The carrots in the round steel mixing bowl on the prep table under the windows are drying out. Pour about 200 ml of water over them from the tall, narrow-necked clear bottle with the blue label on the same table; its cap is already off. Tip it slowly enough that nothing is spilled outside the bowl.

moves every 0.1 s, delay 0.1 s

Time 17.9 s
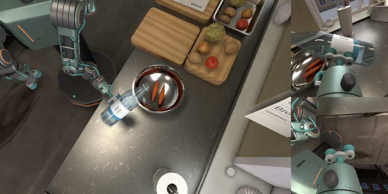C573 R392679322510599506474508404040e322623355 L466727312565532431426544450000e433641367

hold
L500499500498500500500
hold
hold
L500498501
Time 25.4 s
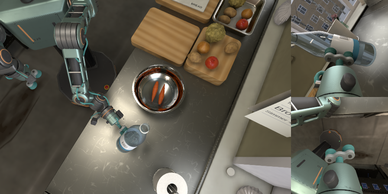C573 R392679322510599506474508404040e322623356 L478726275567514427462591483000e431658356

L509505468504510486500e512521491
L509508469503510486500e506524490
L509510469502510485500
L508515468502510485500
L508520469502509487500
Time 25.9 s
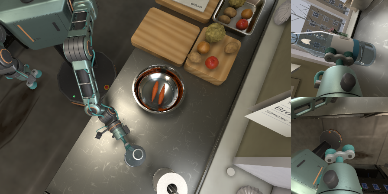C573 R392679322510599506474508404040e322623356 L483731257556503417487599495000e434671350

L506526475500507491500
L504530482499505496500
L503525491499503499500
L501518497
L500511500
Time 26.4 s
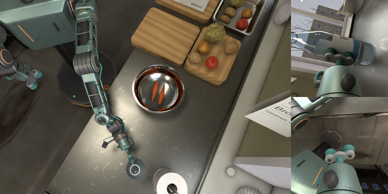C573 R393680322510599506474508404040e322623356 L486746244546498411501600498000e437693345

L500507501
L501504501
L501503501
hold
L500501500
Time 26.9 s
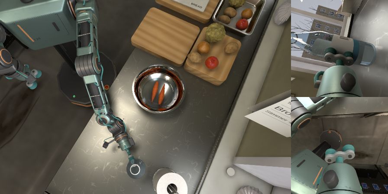C573 R392679322510599506474508404040e322623356 L486749245546497411501600498000e438697345

hold
hold
hold
hold
L500501500500500500530
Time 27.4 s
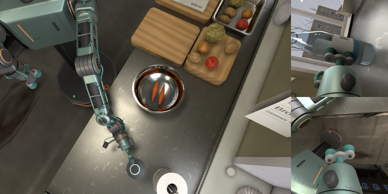C573 R392679322510599506474508404040e322623356 L486749245546497411501600498000e438698345

hold
hold
hold
L501500500
hold
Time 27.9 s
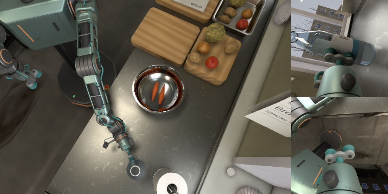C573 R392679322510599506474508404040e322623356 L486750244546497411501600498040e437698345

L498499503501500500500
L496498508502500501500
L493496513505500503500
L491491518509500505500e494461503
L491486520512500506500e499449509
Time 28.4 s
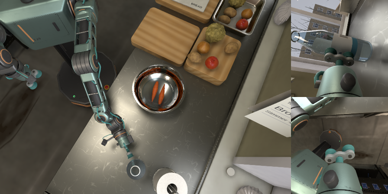C573 R392679322510599506474508404040e322623356 L484748249546504411498600504040e436692345

L491482518515500508500e500447513
L492479515517500509500
L494476513518500509500
L495475510518500509500
L496474508517500509500
